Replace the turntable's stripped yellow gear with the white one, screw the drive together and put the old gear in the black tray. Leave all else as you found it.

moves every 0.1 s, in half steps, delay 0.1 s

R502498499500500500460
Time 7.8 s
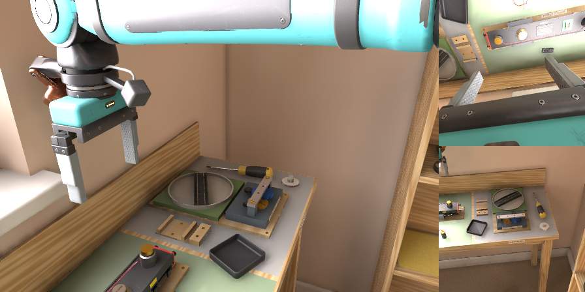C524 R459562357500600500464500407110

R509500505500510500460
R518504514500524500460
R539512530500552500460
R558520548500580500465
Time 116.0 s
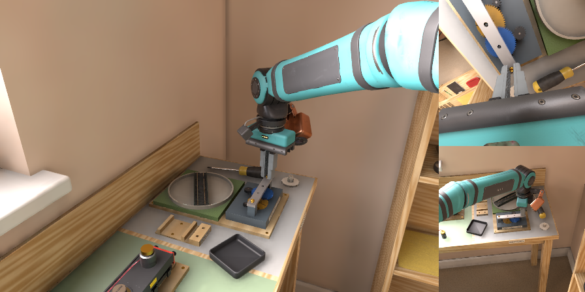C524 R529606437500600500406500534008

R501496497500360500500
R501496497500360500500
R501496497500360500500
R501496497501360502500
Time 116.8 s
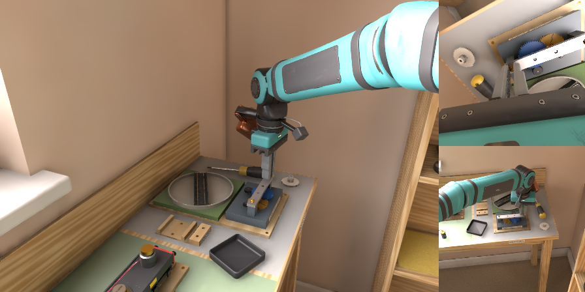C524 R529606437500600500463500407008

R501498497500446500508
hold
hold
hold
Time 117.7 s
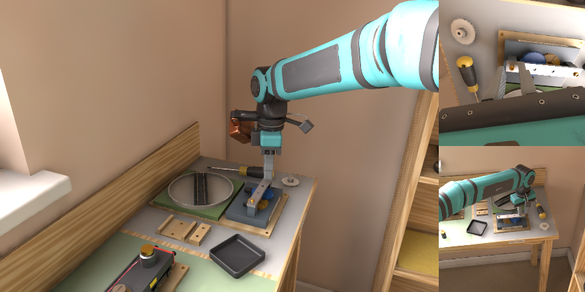C524 R529604437499600501491500400032

R488478484504552522500
R484484481509568529500
R483488479513576532500
R485490478517580532500
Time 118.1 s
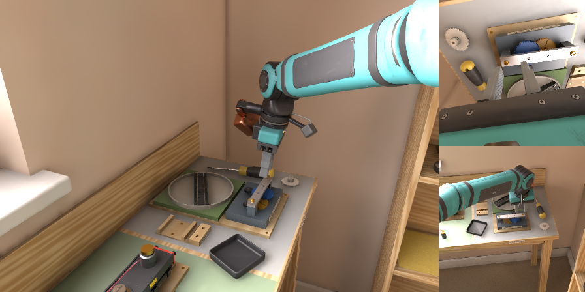C524 R526602434485599508457501410032

R487490482521582530500
R488490484524582528500
R490490485529582524500
R492490484529580519500
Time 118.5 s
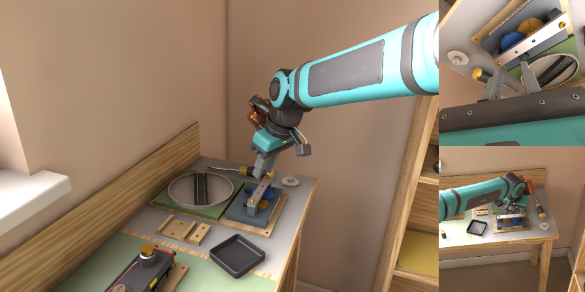C524 R524601432478593530420500441032

R495490485529574515500
R496490486528568511500
R498490487528562507500
R498490487527560505500
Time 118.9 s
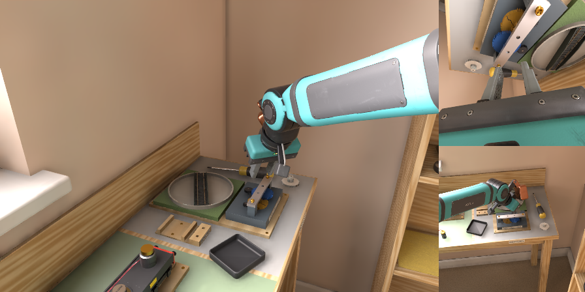C524 R523600429491584553401501483032

R499490485526558503500
R502490486525558501500
R504492485526560499500
R504490485527560496500
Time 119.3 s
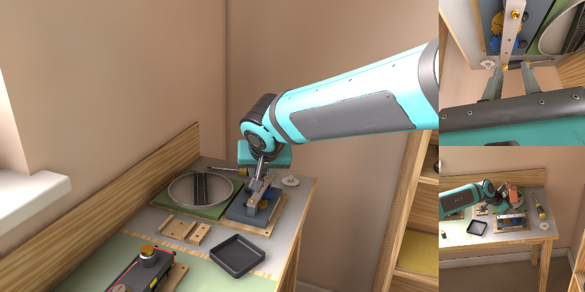C524 R523599427508577564401500513032

R504496485524552495500
R503504488520540495500
R503510492512526497500
R502512495
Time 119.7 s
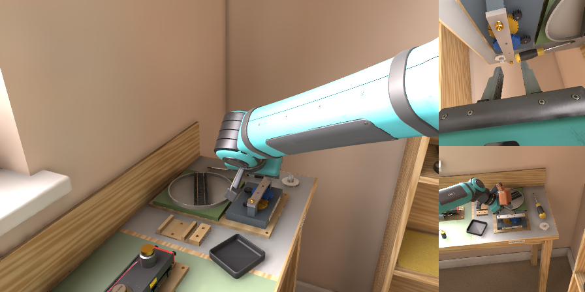C524 R524599425527568568407500538032

hold
hold
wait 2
R502504499
R502510499
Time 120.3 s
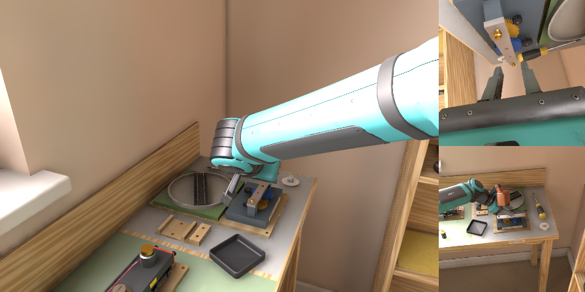C524 R524601425529568568408500540032

R502520499
R501526497
R501526497
R501524497
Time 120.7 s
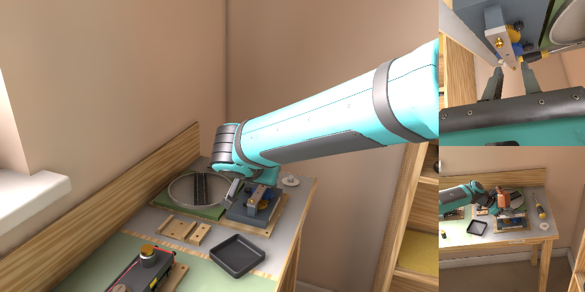C524 R524605425529568568408500540032

R501516497
R501510497
hold
hold
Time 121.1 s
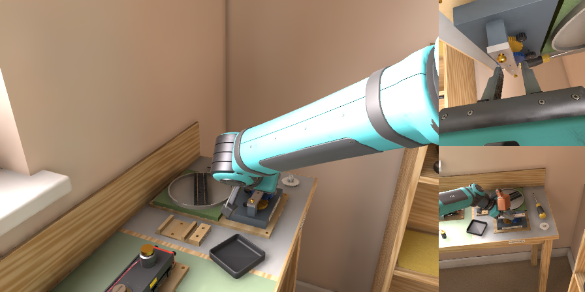C524 R524608425529568568408500540032

hold
R501498497500500500468
hold
hold
